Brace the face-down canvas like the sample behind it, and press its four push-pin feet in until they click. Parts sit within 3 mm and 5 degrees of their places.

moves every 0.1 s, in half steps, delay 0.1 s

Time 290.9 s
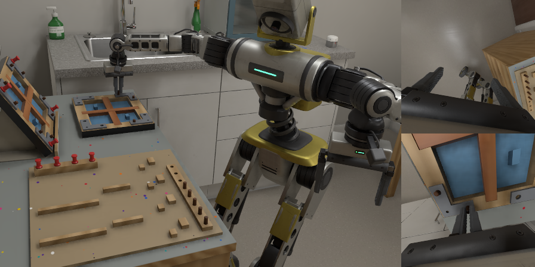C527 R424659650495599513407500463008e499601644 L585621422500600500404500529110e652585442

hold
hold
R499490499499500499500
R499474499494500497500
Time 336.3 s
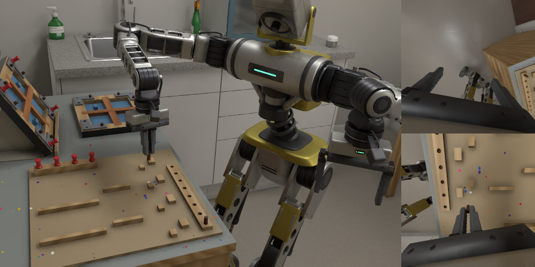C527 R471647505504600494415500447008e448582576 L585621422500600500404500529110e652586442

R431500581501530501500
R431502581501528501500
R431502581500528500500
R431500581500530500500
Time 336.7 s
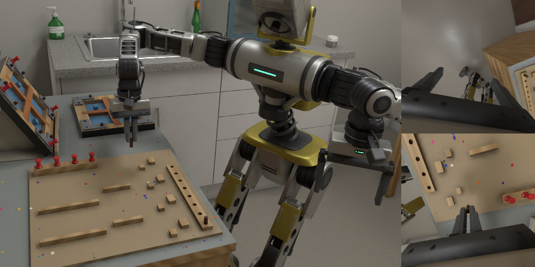C527 R456647523502600493406500467008e452585598 L585621422500600500404500529110e652586442

R432500579501530501500
R432500579501530501500
R431500581500528500500
R431500581500528500500
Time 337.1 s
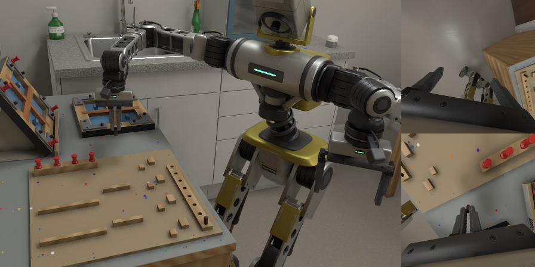C527 R441647541501600493401500489008e459588614 L585621423500600500404500529110e652586442

R431500581501530501500
R431500581501530501500
R431500581500530500500
R432500579500528500500
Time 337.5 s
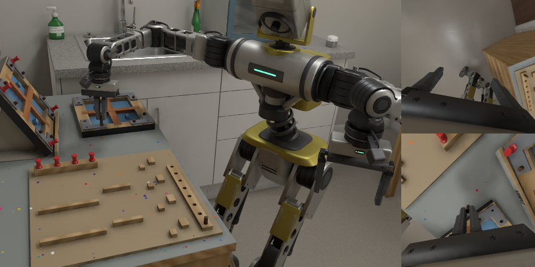C527 R426647559499600493401500512008e466590623 L585621423500600500404500529110e652586442

R432502579501528501500
R436504575501528501500
R450518557500522500500
R467530535500514500500
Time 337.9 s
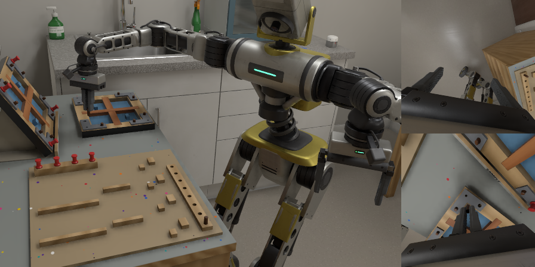C527 R411647576498600493406500533008e468590625 L585621423500600500404500529110e652586442

R485522516501506501500
R496506504
hold
hold
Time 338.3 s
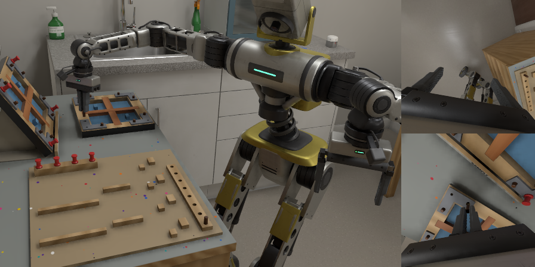C527 R407651581497600494408500539008e468590625 L585621423500600500404500529110e652586442

R500516500
R500532500
R500530500
R500520500
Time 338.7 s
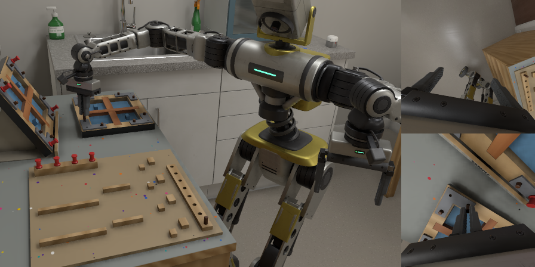C527 R407656581497600494408500539008e467590624 L585621423500600500404500529110e652586442

R501518501
R501516501
R501514501
hold
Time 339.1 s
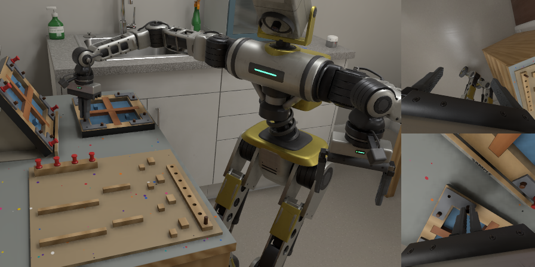C527 R407659581497600494408500539008e467590624 L585621422500600500404500529110e652586442

hold
R500506500500500500510
R500506500500500500509
R500498500
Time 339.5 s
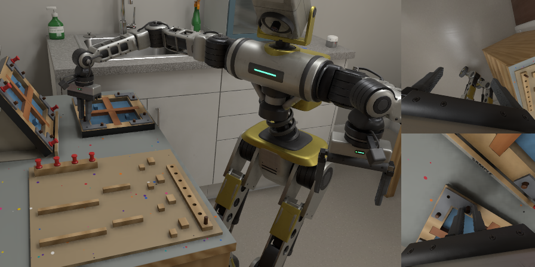C527 R407660581497600494408500539018e467590624 L585621423500600500404500529110e652586442

R500482500503500497500
R499472499507500495500
R497480497508500497500
R499490499508500497500
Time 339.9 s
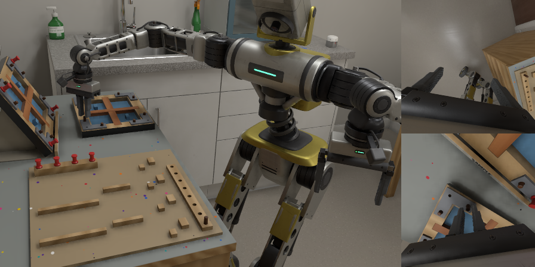C527 R407656581499600497408500539017e467590623 L585621423500600500404500529110e652586442

hold
hold
hold
R500502500500500500483
hold
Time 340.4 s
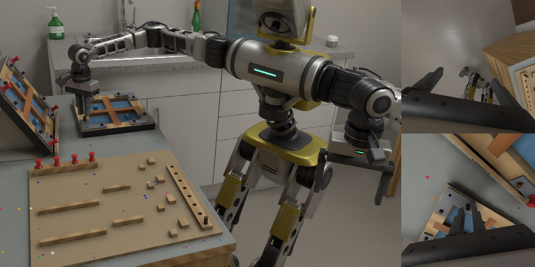C527 R407655581500600500408500539017e465590622 L585621423500600500404500529110e652586442

hold
hold
R500504500
R500510500
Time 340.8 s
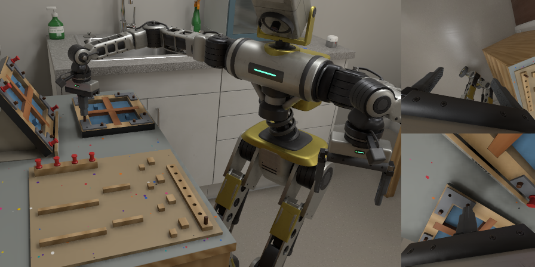C527 R407655581500600500408500539000e465590622 L585621423500600500404500529110e652586442

R500514500
R500514500
R503526503
R506544508
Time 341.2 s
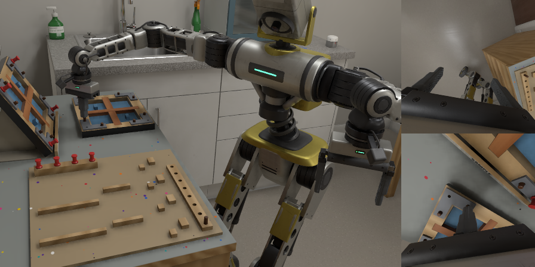C527 R406657581500600499408500539000e465590622 L585621422500600500404500529110e652586442

R507544510
R507540510
hold
hold
hold
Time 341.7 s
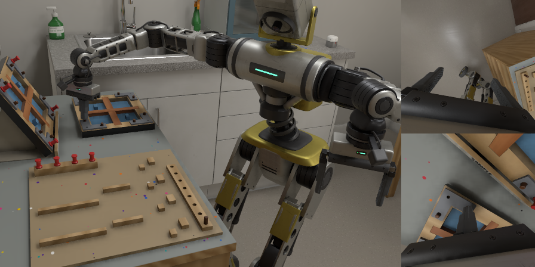C527 R407659581498600498408499539000e465590622 L586621422500600500404500529110e652586442

R504516504
R504494496504498496510
R519472474503496497506
R541456450499492499500
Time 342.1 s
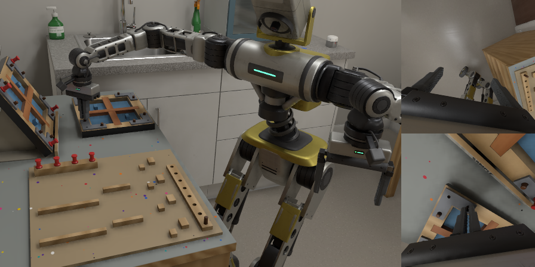C527 R407657580500600500408500538010e465590622 L585621423500600500404500529110e652586442

R557468433497488500503
R564490423497488500508
R566500417497486500500
R568500418497486500503
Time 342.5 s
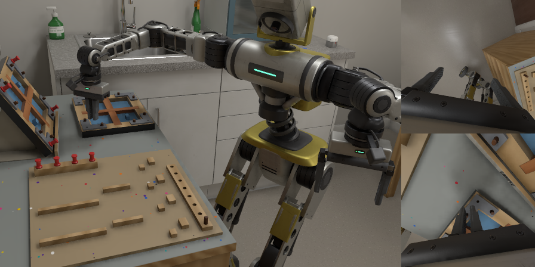C527 R420652565499600498405500530010e465589622 L585621423500600500404500529110e652586442

R568500418497486500500
R568500418497486500504
R569500417499486499500
R568500418497486500503e468494452 Le500502500
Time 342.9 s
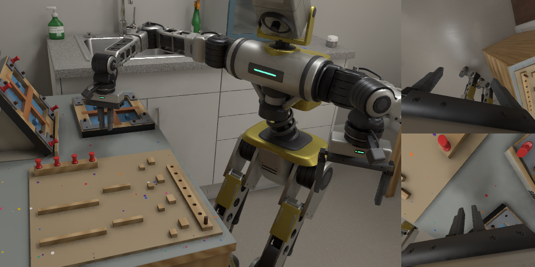C527 R435652546499600496402500520017e461590617 L585621423500600500404500529110e652586442

R566500417497486500500
R566500417497486500500
R568502418496486499500
R568500418496486499504
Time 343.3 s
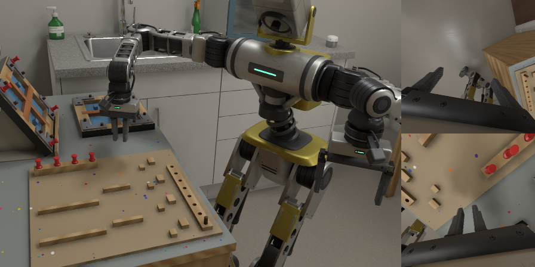C527 R450652528499600495400500509020e454589604 L585621423500600500404500529110e652586441

R568500418497486500500e474494416 Le500502500
R568500418497488500500
R566498417497488500500
R568500418499486499500
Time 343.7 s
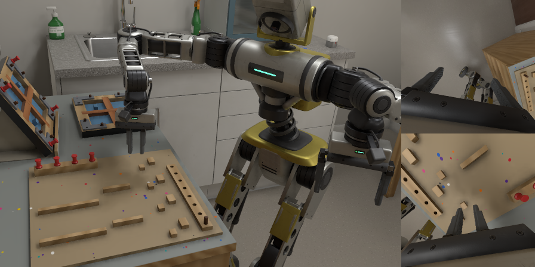C527 R465652510500600493400500499024e449588586 L585621422500600500404500529110e652586441

R568500418496486499500
R568500418496486499503e506500402
R568500418497486500500e513496403
R568500418497486500500e522500400
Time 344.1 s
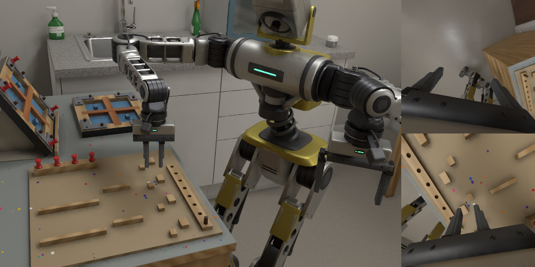C527 R480652491501600491401500488027e448589564 L585621423500600500404500529110e652586441

R566500417496486499500e527504406
R566500417496486499500
R568500418497486500500
R568500418497486500500
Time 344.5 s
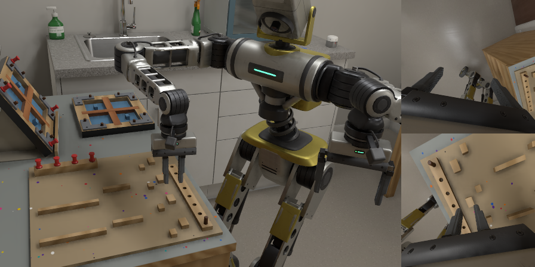C527 R495652473503599489403500477027e454589542 L585621423500600500404500529110e652586441

R568500418496486499500
R566500420496486499500
R561502428496488499500
R550506440497490500500
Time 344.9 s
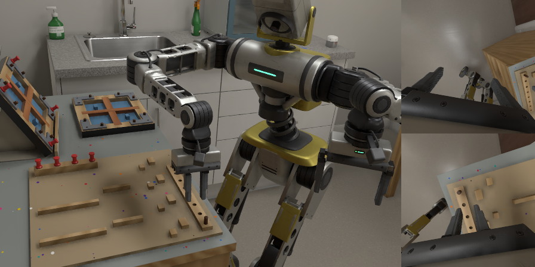C527 R510652455504599488406500467027e466591524 L585621423500600500404500529110e652586441

R527506465
hold
hold
hold
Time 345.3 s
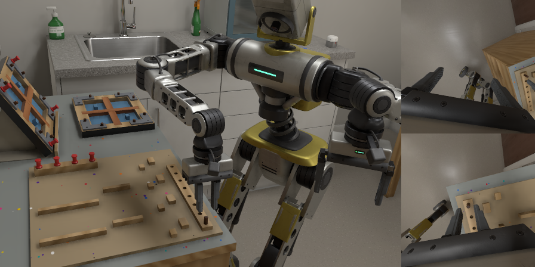C527 R515653449505599487407500464027e474592517 L585621423500600500404500529110e652586441

R500518500
R500536500
R500540500
R500532500
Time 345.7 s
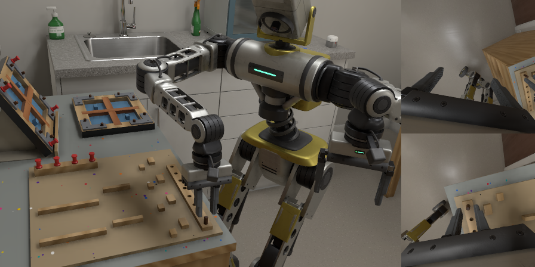C527 R515658449505599487407500464027e474594517 L585621423500600500404500529110e652586441

R501516501
R500504500
hold
R500500500500500500473
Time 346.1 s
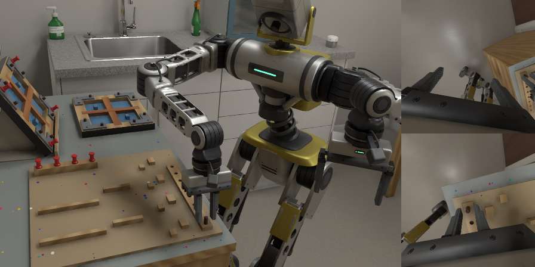C527 R515661449505599487407500464027e474596517 L585621423500600500404500529110e652586441

hold
hold
hold
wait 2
R500486500
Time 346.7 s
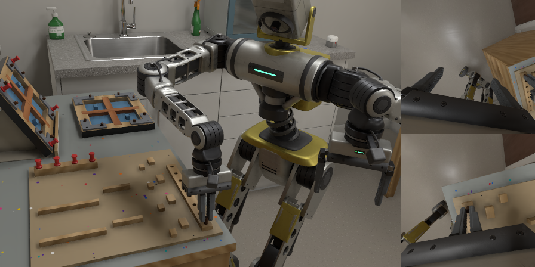C527 R515661449505599487407500464008e474596517 L585621423500600500404500529110e652586441

R499468501
R489440515500502500500
R477426531500508500500
R458448557501514499500
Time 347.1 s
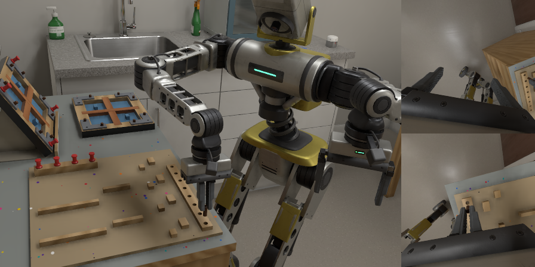C527 R513651451504599486406499466008e473592518 L585621422500600500404500529110e652586441

R444480579501520499500
R437496586500522500500
R435500587500524500500e443490589
R435502587503524500500e450488593
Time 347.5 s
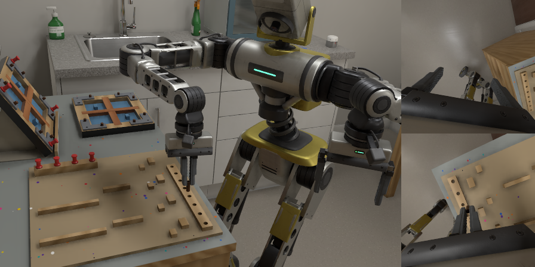C527 R501647468503599485402500480008e460588532 L585621423500600500404500529110e652586441

R435502587503522500500 Le500498503
R437502589501522501500
R437500589500524500500
R435502587501524499500
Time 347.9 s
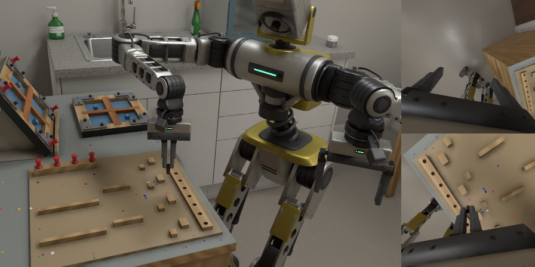C527 R487647488500599486400500498008e450586554 L585621423500600500404500529110e652586442

R435502587503522500500
R437502589501522501500
R435500587500522500500
R437500586500522500500
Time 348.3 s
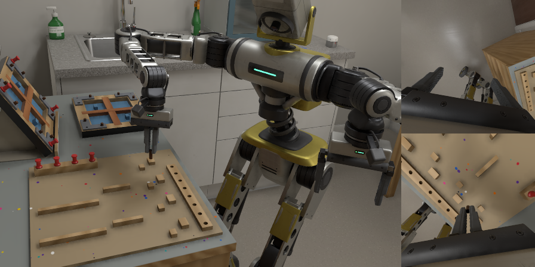C527 R473647507498599486401500515008e448587579 L585621423500600500404500529110e652586442

R437500586501524501500
R435500587501524501500
R435500587501522499500
R438500587501522499500
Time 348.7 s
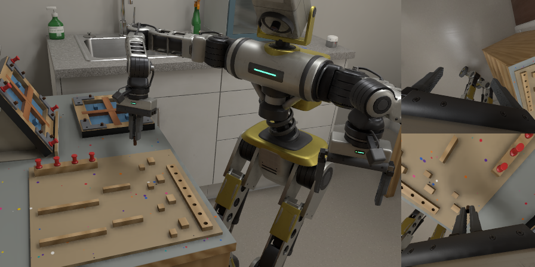C527 R459647526495599486405500533008e454588603 L585621423500600500404500529110e652586442

R438500587500522500500
R435500587501522501500
R435500587501524501500
R435502587500524500500
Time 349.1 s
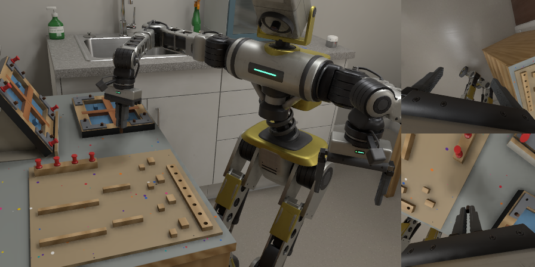C527 R445647546494599488412500548008e464589621 L585621423500600500404500529110e652586442

R435500587500522500500e544510544 Le501500499
R437500586501522501500
R437500586501522501500
R437500589500524500500
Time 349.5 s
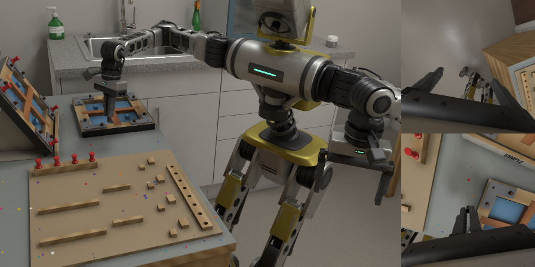C527 R431647565491599489422500563008e474590631 L585621423500600500404500529110e652586442

R437500589500524500500
R438500587501522501500
R437500586501522501500e506504503
R435500587501524501500e499508499
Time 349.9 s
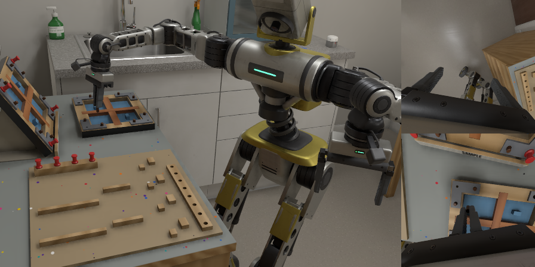C527 R417647585490599491434500575008e479590634 L585621423500600500404500529110e652586442

R435500587500524500500
R435500587500522500500
R437500586501522501500
R437502586501522501500
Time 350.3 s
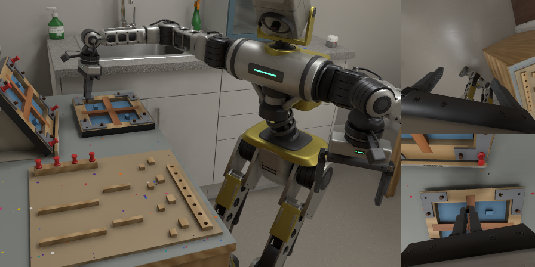C527 R402647605489599492449501586008e477591633 L585621423500600500404500529110e652586442

R441504582501520501500
R454518561501516501500
R469530539501512501500
R484522520
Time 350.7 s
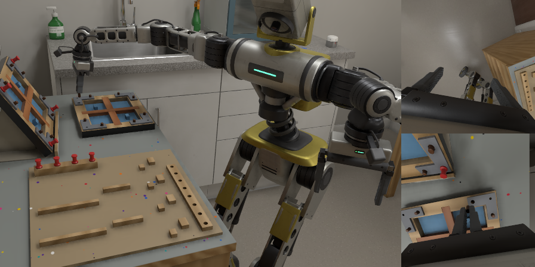C527 R391650621488599494461501592008e471590628 L585621423500600500404500529110e652586442

R495508506
hold
hold
R500516500
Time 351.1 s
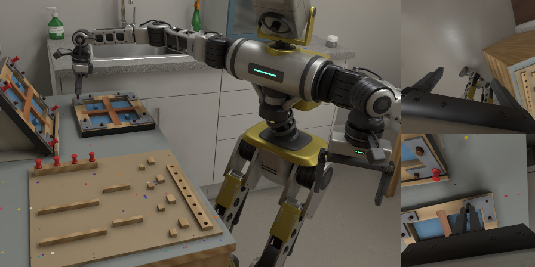C527 R390652622487599495463500593008e469590626 L585621423500600500404500529110e652586442

R500530500
R500528500
R499520499
R501518499
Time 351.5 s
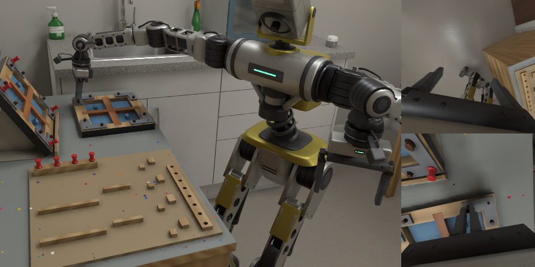C527 R390657622487599495463500593008e468590625 L585621423500600500404500529110e652586442

R501516499
R500514500
hold
hold
R500508500500500500510
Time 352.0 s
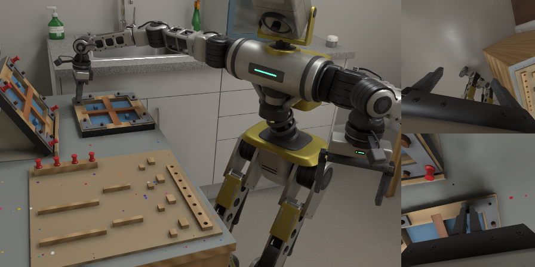C527 R390658622487599495463500593008e468590625 L585621422500600500404500529110e652586442

R500508500500500500509
hold
hold
R500488500501500499500
